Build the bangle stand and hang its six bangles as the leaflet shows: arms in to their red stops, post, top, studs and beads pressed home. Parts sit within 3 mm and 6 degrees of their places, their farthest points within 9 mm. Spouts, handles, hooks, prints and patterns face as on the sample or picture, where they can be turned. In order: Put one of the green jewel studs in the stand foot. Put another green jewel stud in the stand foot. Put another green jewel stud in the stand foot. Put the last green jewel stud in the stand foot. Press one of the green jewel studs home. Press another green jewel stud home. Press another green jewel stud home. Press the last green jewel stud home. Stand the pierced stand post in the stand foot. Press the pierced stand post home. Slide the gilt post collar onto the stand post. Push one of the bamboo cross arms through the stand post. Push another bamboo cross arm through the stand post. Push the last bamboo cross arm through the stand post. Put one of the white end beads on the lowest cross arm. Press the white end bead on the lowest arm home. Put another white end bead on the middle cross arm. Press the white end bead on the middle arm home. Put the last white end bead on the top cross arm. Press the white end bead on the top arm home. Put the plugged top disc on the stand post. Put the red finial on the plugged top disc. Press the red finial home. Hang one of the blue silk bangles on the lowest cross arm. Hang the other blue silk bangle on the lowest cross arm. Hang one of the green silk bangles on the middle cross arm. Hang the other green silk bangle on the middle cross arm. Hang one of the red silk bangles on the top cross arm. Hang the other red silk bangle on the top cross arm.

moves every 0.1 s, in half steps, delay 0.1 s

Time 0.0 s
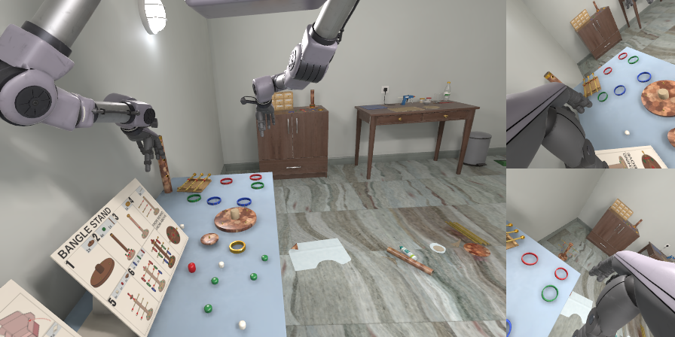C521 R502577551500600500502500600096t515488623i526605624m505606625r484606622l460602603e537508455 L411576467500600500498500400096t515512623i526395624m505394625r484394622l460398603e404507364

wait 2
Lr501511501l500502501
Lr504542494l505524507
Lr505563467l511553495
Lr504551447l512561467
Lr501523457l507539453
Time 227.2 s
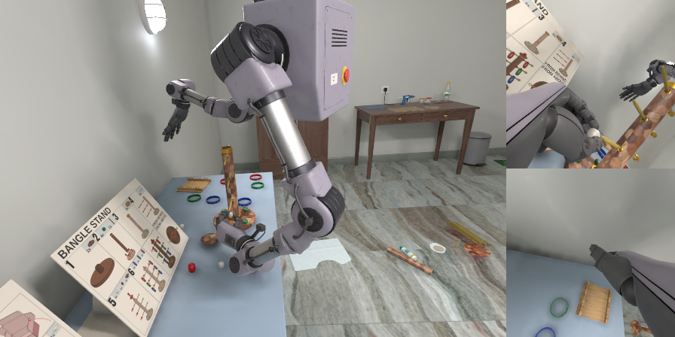C521 R412582559523594474413532538028t555604574i530639602m505654602r480644598l456623585e487553518 L469630465498500600596526501010t515467624i521442625m505443625r488457556l472460551e529579379

R543540469470508521500
R543542469470508521500
R543542469470506521500i500499500
R545544468470506521500i500503496
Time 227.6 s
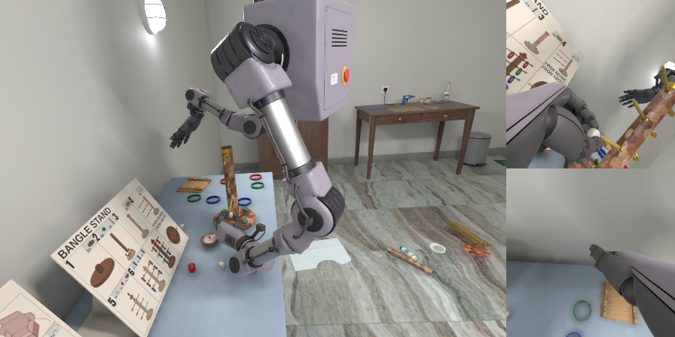C521 R421591551506588454411526537029t555604574i530641601m505654602r480644598l456623585e502568517 L469630465499501600596526501010t515467624i521442625m505443625r488457556l472460551e529579379

R543542469470508521500
R543544469470508521500
R542542467470508521500
R544544466470508521500i500499500
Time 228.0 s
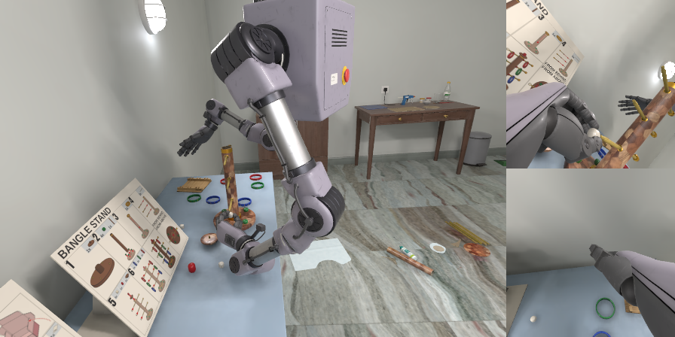C521 R429599543490576436409519537029t555604574i530641600m505654602r480644598l456623585e521579517 L469630465499501600597526501010t515467624i521442625m505443625r488457556l472460551e529579379

R546546465470508521500i500503497
R543544469470506521500
R542544467470506521500
R544546466470508521500i500500499
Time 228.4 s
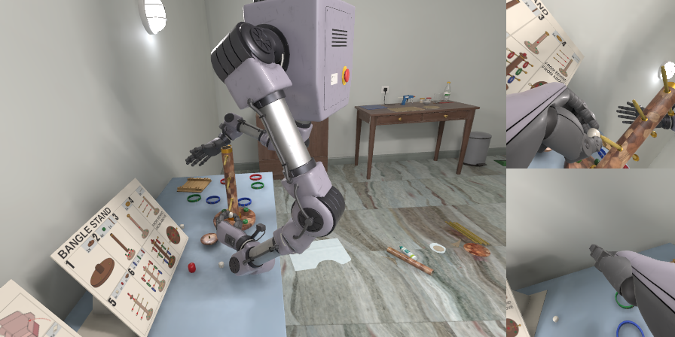C521 R438608536476558422408513538029t555604574i530642599m505654602r480644598l456623585e540585516 L469630465499501600597526501010t515467624i521442625m505443625r488457556l472460551e529579379

R544546466470508521500i500500499 Lt502481494i499507498
R543548464470508521500
R542544465470506521500i500503496
R542544465470506521500
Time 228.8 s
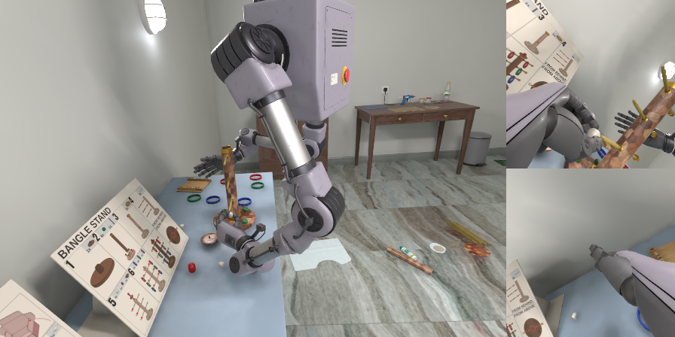C521 R447617528464535414409507541028t555604574i530640601m505654602r480644598l456623585e554586514 L469630465499501600597526501010t516466624i521442625m505443625r488457556l472460551e529579379

R542546465470508521500
R540546466472508521500
R536540467473506518500
R527528476480504515500
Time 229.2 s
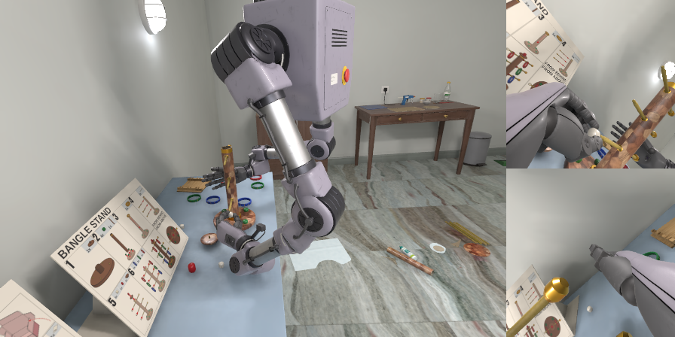C521 R456626520456510411411502545028t555604574i530640601m505654602r480644598l456623585e559586512 L470630465498501600597526501009t516466624i521442625m505443625r488457556l472460551e529579379

R515516485487502510500
R506508493
R502502499498500501500
hold
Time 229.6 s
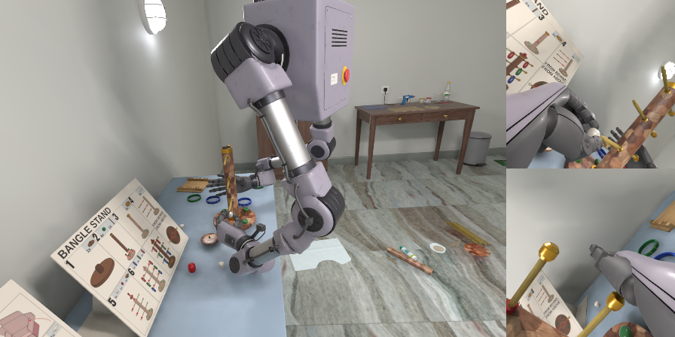C521 R459629517454500411411500546028t555604574i530640601m505654602r480644598l456623585e559586512 L469630465498501600597526501009t516466624i521442625m505443625r488457556l472460551e529579379

hold
R501500491
R503500481 L499500503
R504502474 L497500503
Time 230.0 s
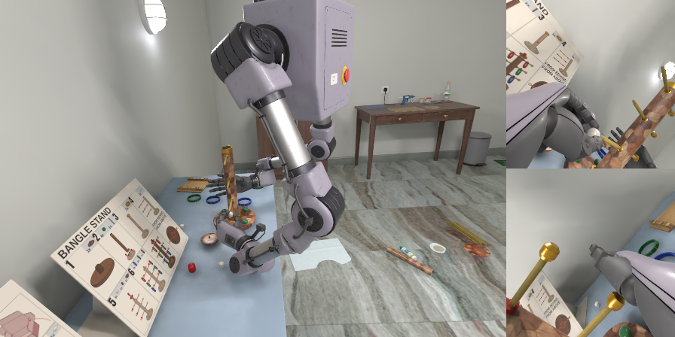C521 R459629516454500411411500546028t555604574i530640601m505654602r480644598l456623585e560586511 L469630465498500600597526501009t516466624i521442625m505443625r488457556l472460551e529579380

R504502472 L496500506
R502500480 L497500508
R502500488 L497500508
R500500496 L496500510
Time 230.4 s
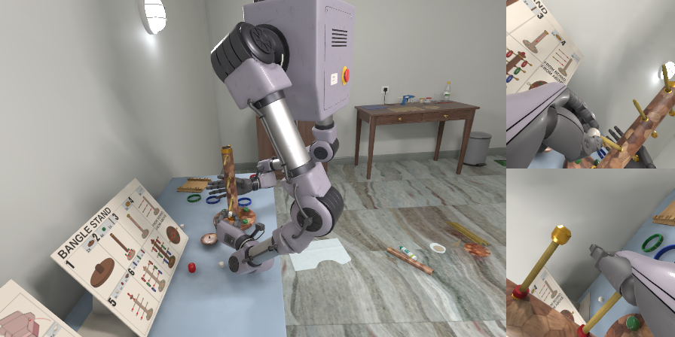C521 R460629512454500411411500546028t555604574i530640601m505654602r480644598l456623585e561587507 L469630466498501600597526501009t516466624i521442625m505443625r488457556l472460551e529579381

L496500510
L497500508
Ri500499500 L499500509
Ri500503496 L500500511
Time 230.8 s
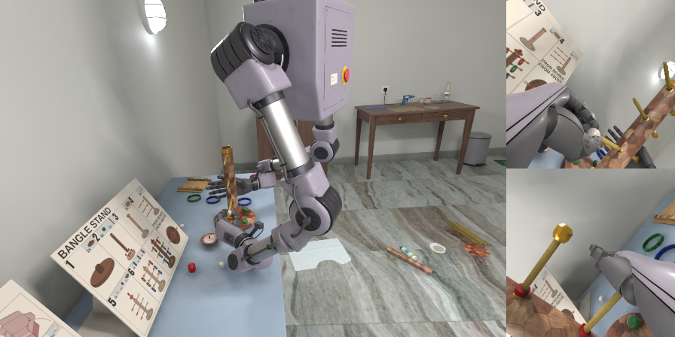C521 R460629511454500411411500546028t555604574i530640601m505654602r480644598l456623585e561587507 L468630469498500600596526501009t516466624i521442625m505443625r488457556l472460551e528580382

L499500513t500482493i499509497m500512493
L499500513
L500500511
L501500508
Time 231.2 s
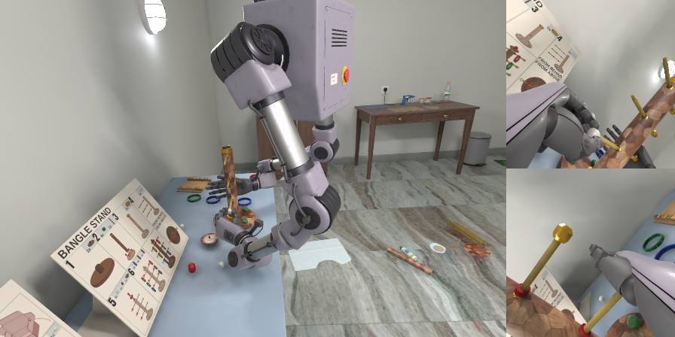C521 R460629511454500411411500546028t555604574i530640601m505654602r480644598l456623585e561587507 L468630472498500600597526501009t515467624i521442625m505443625r488457556l472460551e529580384

hold
Ri500499500 L501500502
Ri500503496
hold
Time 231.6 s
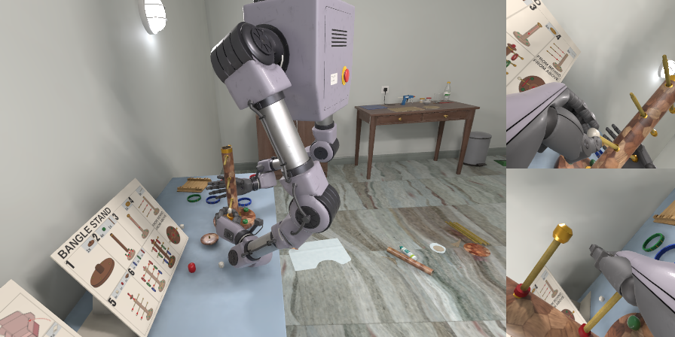C521 R460629511454500411411500546028t555604574i530639602m505654602r480644598l456623585e561587507 L468630472498500600597526501009t515467624i521442625m505443625r488457556l472460551e529580385

hold
hold
Ri500499500
Ri500503496 L501500497
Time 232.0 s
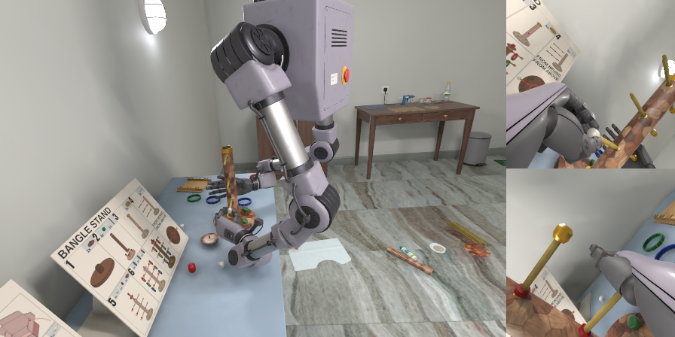C521 R460629511454500411411500546028t555604574i530640601m505654602r480644598l456623585e561587507 L468630473498500600597526501009t515467624i521442625m505443625r488457556l472460551e529580385

hold
hold
L502500499
Ri500499500
Ri500503496 Lt501486496i500506498m500509496
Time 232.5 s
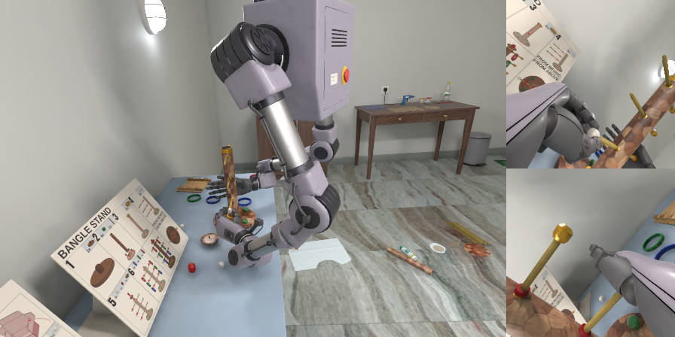C521 R460629511454500411411500546029t555604574i530640601m505654602r480644598l456623585e561587507 L468630472498500600596526501009t515466624i521442625m505443625r488457556l472460551e529580385

Lt500495499i500502500m500503499
Lt500501500i500499500m500499500
hold
Li500499499
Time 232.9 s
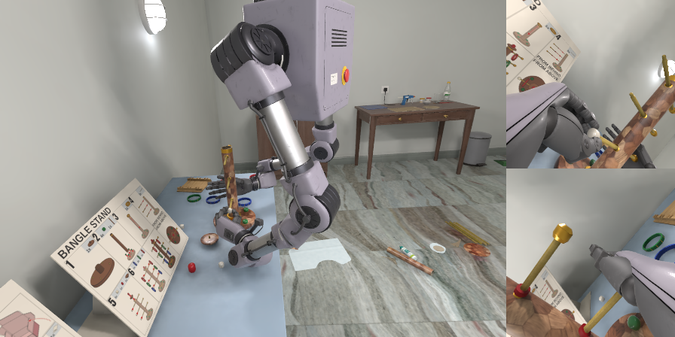C521 R460629511454500411411500546029t555604574i530641601m505654602r480644598l456623585e561587507 L468630472498500600596526501012t515468624i522441626m505441625r488457556l472460551e529580385

Ri500499500 Lt500501500m500500499
Ri500503496 Lt500503500i500497500m500498500
Lm500497499
hold
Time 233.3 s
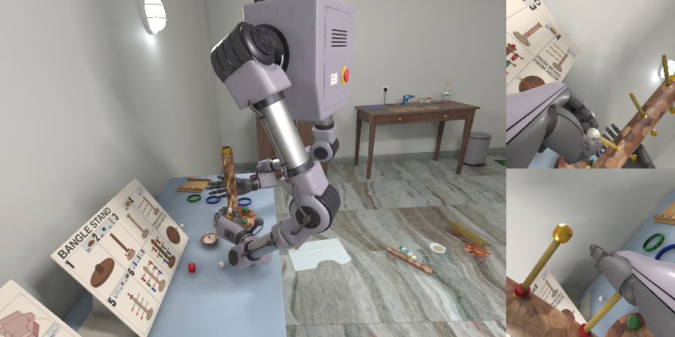C521 R460629511454500411411500546028t555604574i530639602m505654602r480644598l456623585e561587507 L468630472498500600597526501016t515470624i522439625m505439625r488457556l472460551e529580385

Lt500499500m500499500
Ri500499500 L501500497t500499500i500499500m500499501r500501503l500501502
Ri500502497 L500500494m500499501r500502506l500501504
Ri500503496 L498500490i500499500r500503507l500501505
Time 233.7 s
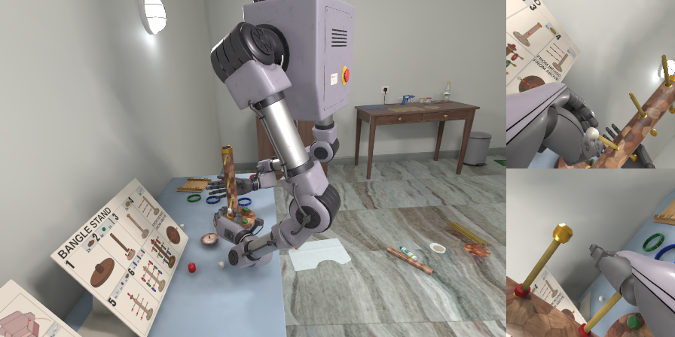C521 R460629511454500411411500546028t555604574i530639602m505654602r480644598l456623585e561587507 L468630472498500600597526501018t515470624i522437625m505437625r488458558l472460552e529580385

L497502484r500501506l500501505
L499502481t500499500i500502500m500502500r500501505l500502505
L499500481t500495500i500505500m500505500r500500503
L498500486
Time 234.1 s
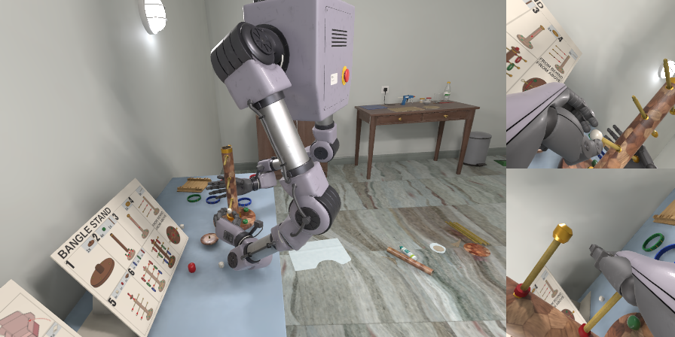C521 R460629511454500411411500546028t555604574i530640601m505654602r480644598l456623585e561587507 L468630469499500600596526501017t515470624i522437625m505438625r489460565l473462558e528580382

Lt500496500i500505500m500505500
Lt500496500i500505500m500505500
L500500500t500496500i500505500m500505500
Lt500496500i499506500m500505500
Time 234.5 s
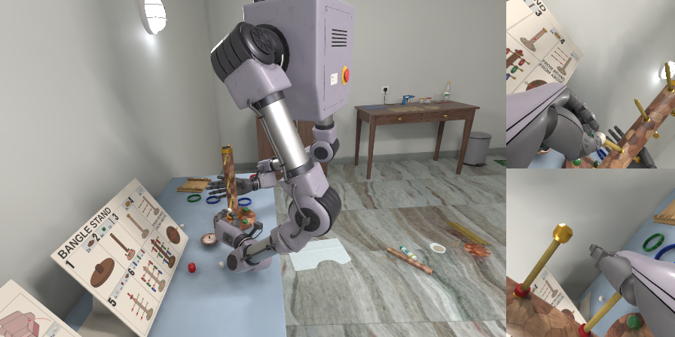C521 R460629511454500411411500546028t555604574i530640601m505654602r480644598l456623585e561587507 L468630468498500600597526501005t515464624i521444626m505444625r489460566l473463559e528580381

L500500500t500496500m500505500
L501500502t500496500m500503500
L500500504t500496500
R500500496 L500500504t501497499i500503499m500502499
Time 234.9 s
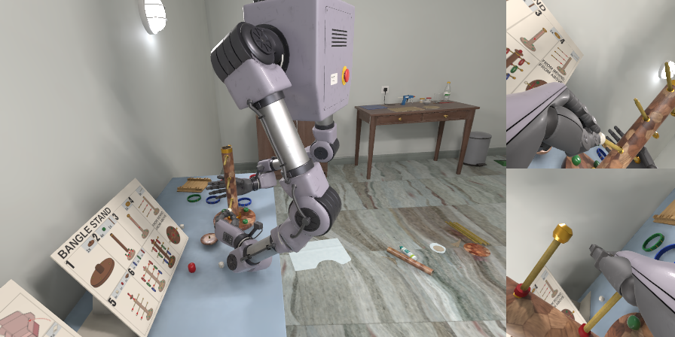C521 R460629511454500411411500546028t555604574i530640601m505654602r480644598l456623585e561587507 L468630468498500600597526501000t515460624i521448626m505449626r489460566l473463559e528580382

R499500492 L500500506t501490497i499506498m500505498r500500498l500499499
R498502486 L500500511t502485494i499509496m500508496r500500497l500500497
R499502477 L499498518
R498504468 L498496527t502485494i499510496m500507496r500500497l500500498
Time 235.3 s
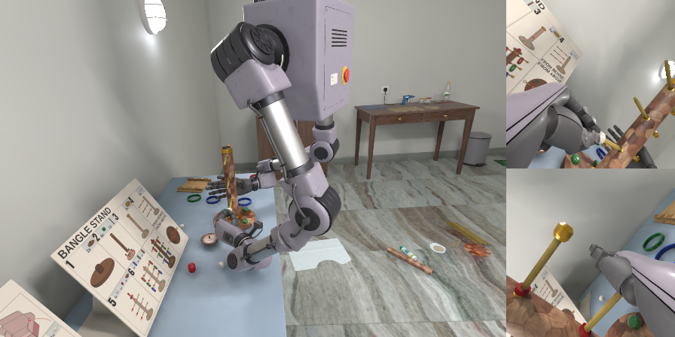C521 R460629511454500411411500546028t555604574i530640601m505654602r480644598l456623585e561587507 L468630469499501600597526501000t515458624i521448626m505452625r489460564l473462557e528580382

R496504465 L498496531t501491497i499509497m500504498r500500497l500500498
R496502460 L497496534t501496499i499508498m500502500
R496502460 L496496536r500499498l500499499
Lm500502499
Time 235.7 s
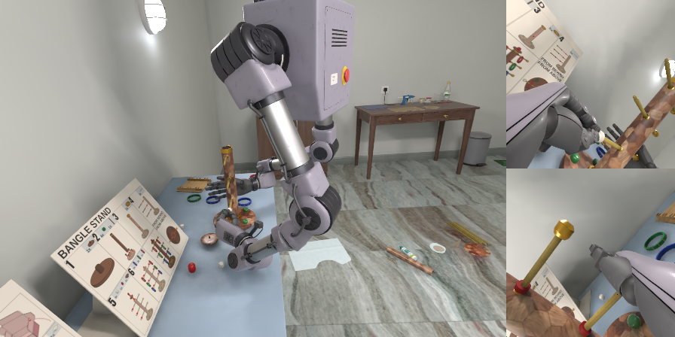C521 R460629510456502410410499544028t555604574i530640601m505654602r480644598l456623585e560587507 L468631469499501600597525501000t515457623i521448626m505452624r489460561l473463555e528580383

R497504462i500499500 L494494533
R497504467i500503496 L495494530
R497502473 L495494524r500500501
R498500479 L496496517
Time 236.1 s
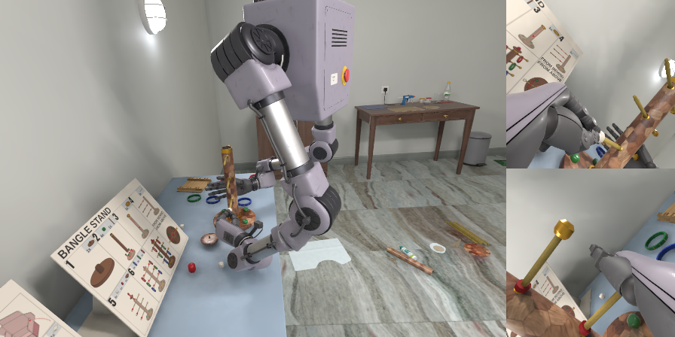C521 R460629510457502410410499543028t555604574i530639602m505654602r480644598l456623585e560587507 L468631469499501600597526501000t515457623i521449626m505452624r488459560l473462555e528580382

R498500486 L497496512i500505498m500501499l500500501
R501500491 L498498505t501493498
R502500495i500499500 L499498503t501492497i500505498m500502499l500500499
R500500496i500503496 L499500503m500502499r500500499l500500499
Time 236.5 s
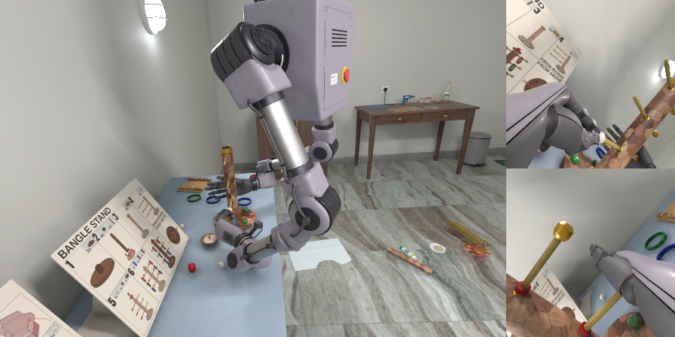C521 R460629511456501410410500544029t555604574i530640601m505654602r480644598l456623585e561587507 L468630469499501600597526501000t515459624i521450625m505452624r488459561l473462556e528580382

hold
Lt502489496i500505497m500503498
Lt502487496i500506497m500504498l500500499
Lt502486495r500499499l500499499
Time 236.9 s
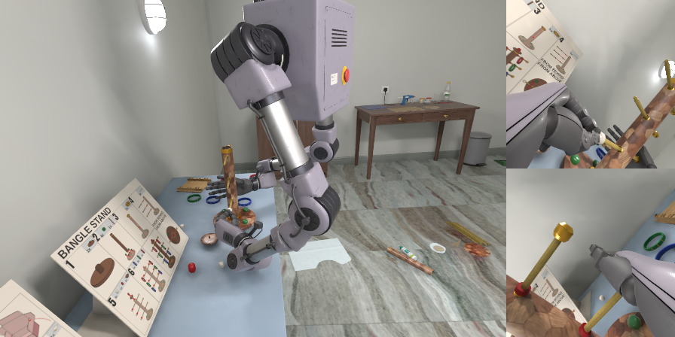C521 R460629511455500411411500545029t555604574i530640601m505654602r480644598l456623585e561587507 L467630469499501600597526501000t515459624i521451625m505452624r488459560l473461554e528580382

R500502496i500499500 L500500500t502485495i499507497r500499498l500499498
R500502500i500503496 L499500498t502488495i500506497
R500500504 L501500491t502488496i500503499m500503498
R501500517 L500500478t502493497i500501499m500500499r500501502l500501502
R499500529 L499500466496502502500t501496499i500500499m500498500r500501505l500501504
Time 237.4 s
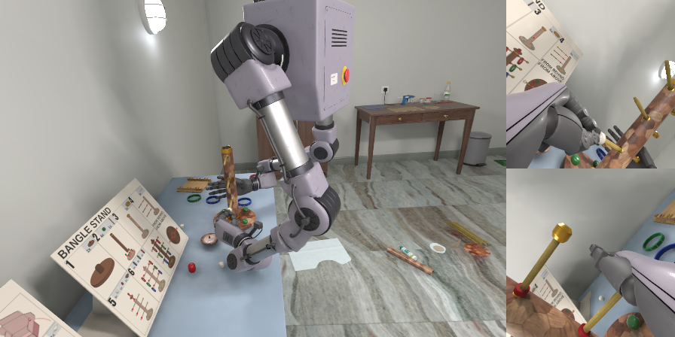C521 R460629512454500411411500546028t555604574i530640601m505654602r480644598l456623585e561587508 L467630468498500600597526501000t514458624i521450625m505452624r488458558l472461553e528580381

R500500530 L498500464492506506500t501503500i501492501m500492501r500501506l501502506
R499500524i500499500 L497502467488510512500t500507500i501489501m500489501r500501505l500501505
R501500513i500503496 L495504472481516517500t501510500i501488500m500488501r500501504
L494502476477518518500t500512500i501491498m500488500
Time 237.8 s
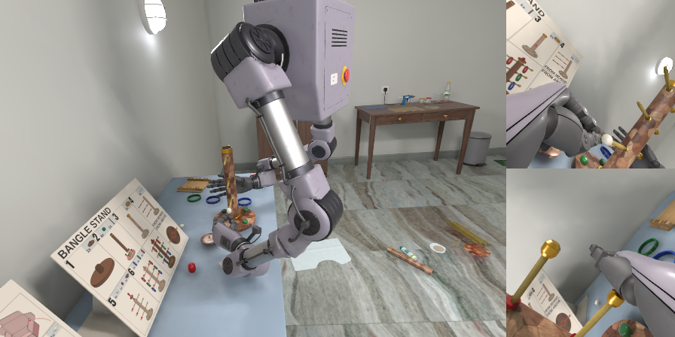C521 R460629517454500411411500546028t555604574i530639602m505654602r480644598l456623585e560586512 L467631460504508600595532494005t515463624i521444627m505443625r489460565l473463559e526578373

L493502479475520519500t500511500i501488499m500489500r500500501
L494504481475520519500i501491500
Ri500499500 L495504483474520520500
Ri500503497 L497504482474520520500
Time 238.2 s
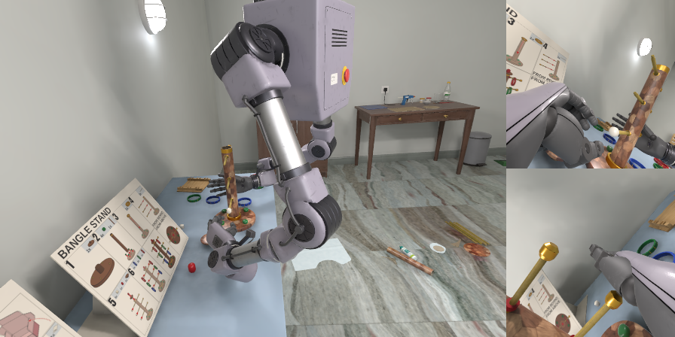C521 R460629518454500411411500546029t555604574i530641600m505654602r480644598l456623585e560586512 L466633456516527595587542473029t515475624i522431625m505431625r489460566l473462559e523576365

L497504482475520519500
L495504483475520519500
R498500501i500500499 L495502483475518519500
Ri500500499 L495502483474518520500
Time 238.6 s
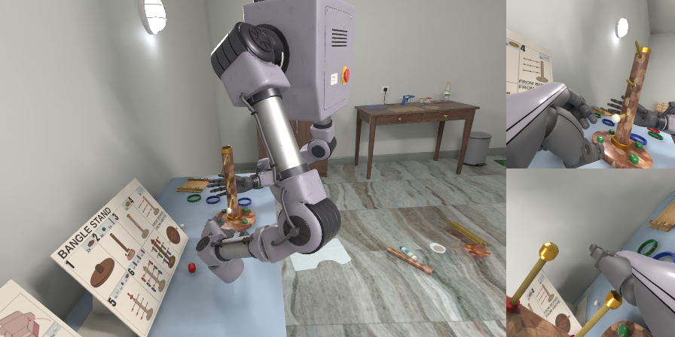C521 R460629518454500411411500546030t555604574i530642598m505654602r480644598l456623585e560586512 L466634452524547585575546453030t515476624i522430625m505430625r489460566l473462559e521574359

L497504482474520520500
Ri500503496 L497504484475520519500
L497504484475520519500
L497504484474520520500
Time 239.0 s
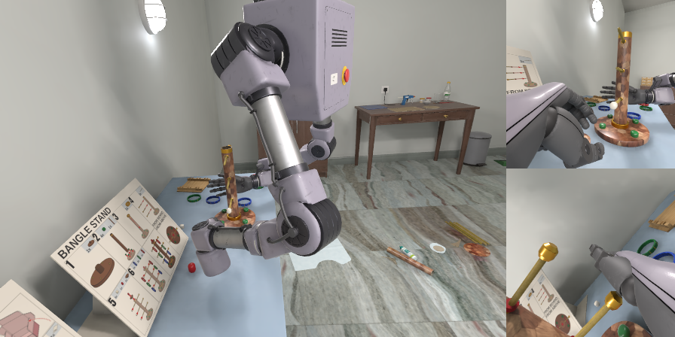C521 R460629518454500411411500546028t555604574i530640601m505654602r480644598l456623585e559586512 L465636447527566570560545434030t515476624i522430625m505430625r489460566l473462559e521573357

L497504484474520520500
L497506484475520519500
L497506484475520519500
L498506486474518520500
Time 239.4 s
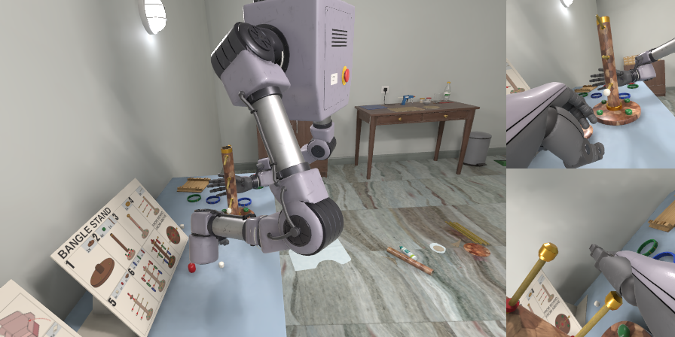C521 R460629518454500411411500546028t555604574i530640601m505654602r480644598l456623585e559586512 L465637443526581552543539418030t515476624i522430625m505430625r489460566l473462559e522574358

L498504486474520520500
L500506485474520520500
L497506484475520519500
L499506483475520519500
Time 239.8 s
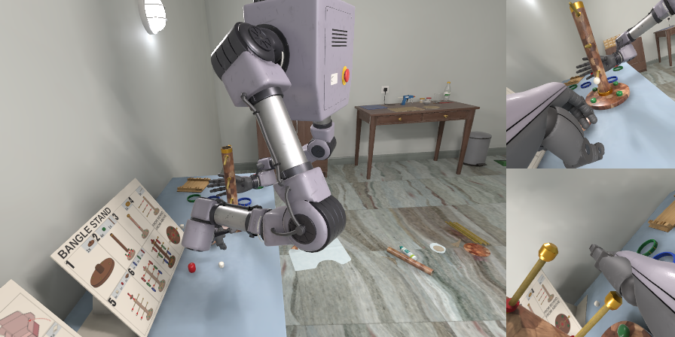C521 R459629518454500411411500546028t555604574i530640601m505654602r480644598l456623585e559586512 L464639438519593532525527407030t515476624i522430625m505430625r489460566l473462559e525575363

L500506485474520520500
L500508485474520520500
L500506485475520519500
L500506485477518516500
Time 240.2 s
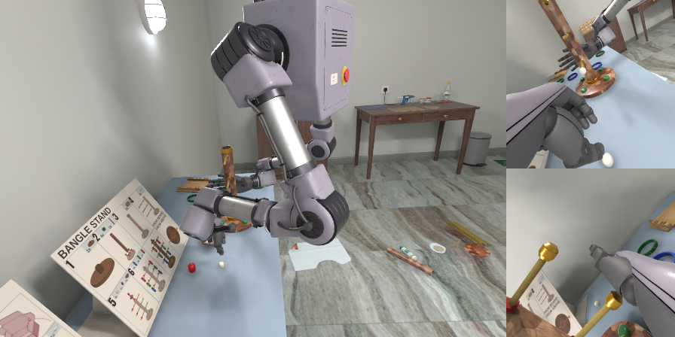C521 R460629518454500411411500546028t555604574i530640601m505654602r480644598l456623585e559586512 L463641434508599512508511401030t515476624i522430625m505430625r489460566l473462559e529577372

L500504489483512511500
L500502496491508508500
L498502496493504505500
hold
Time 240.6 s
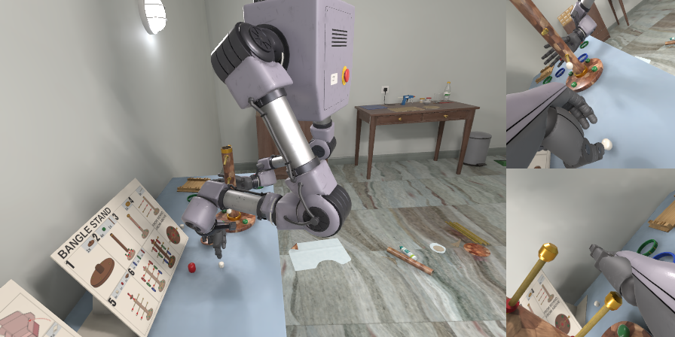C521 R460629518454500411411500546028t555604574i530640601m505654602r480644598l456623585e559586512 L463642432500600501499501400030t515476624i522430625m505430625r489460566l473462559e532577377

Ri500499500
Ri500503496
hold
L500506500
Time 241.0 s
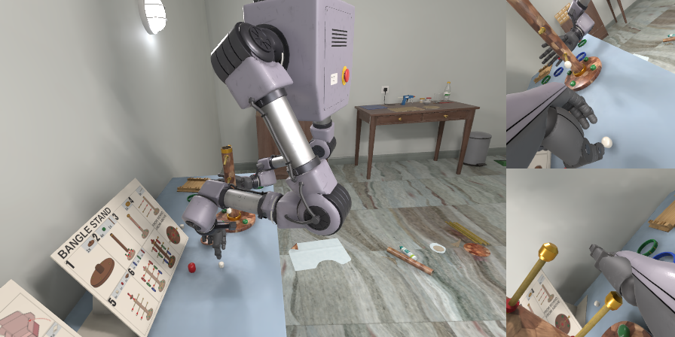C521 R460629518454500411411500546028t555604574i530639602m505654602r480644598l456623585e559586512 L463642432500600500499500400030t515476624i522430625m505430625r489460566l473462559e532577378

L500516500
L500528500
L500536500
Ri500499500 L500538500500502500500
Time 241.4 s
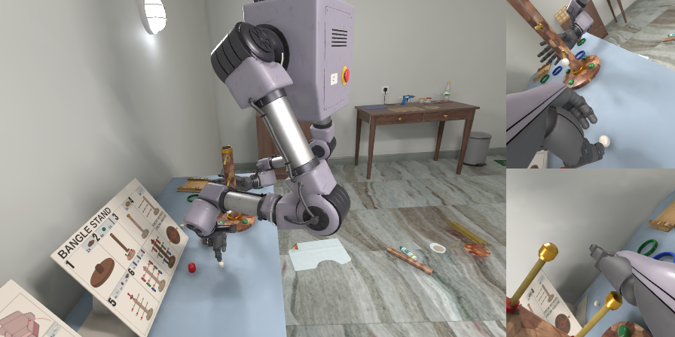C521 R460629518454500411411500546029t555604574i530640601m505654602r480644598l456623585e559586512 L463646432500600500499500400030t515476624i522430625m505430625r489460566l473462559e531578378

Ri500503496 L498532501
L498526501
L500520500t500499500i500502500m500501500
L502514499t500496500i500505500m500504500
